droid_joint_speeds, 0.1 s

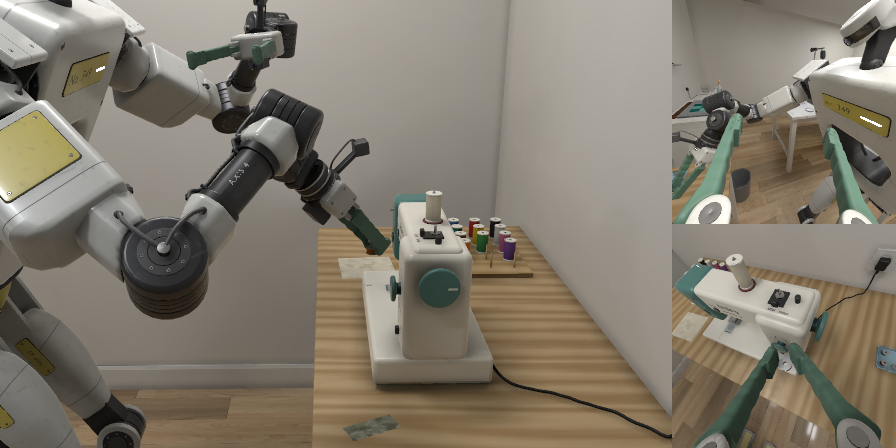R joints 76 27 -42 110 -83 -47 -71, 641 -113 282, 59 34 -73, 50 -86 1, 16. L joints 74 42 -20 125 -58 44 -106, 369 86 577, -36 -93 -7, -93 36 -10, 124. Torso joints 492. Camera 558 -1256 709, 1 95 -33, 100 -1 0

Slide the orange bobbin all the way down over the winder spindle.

[0.90, -0.13, -0.76, -0.46, 0.10, 0.26, 0.61, 1.00, -0.04, 0.01, -0.01, -0.01, 0.00, 0.01, -0.04, 0.00, 0.010]
